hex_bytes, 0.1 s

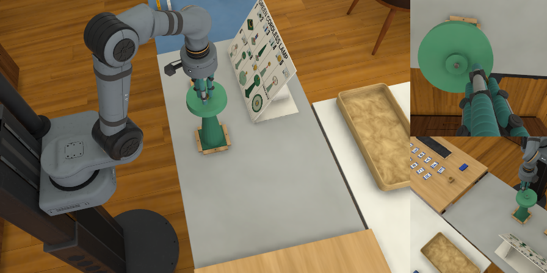R -89 919 720, 0 100 0, 87 0 -50, 24. Camera 1244, -8 85 52, 100 10 0

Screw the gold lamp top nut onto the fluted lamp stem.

8837BB81581280A76FE19
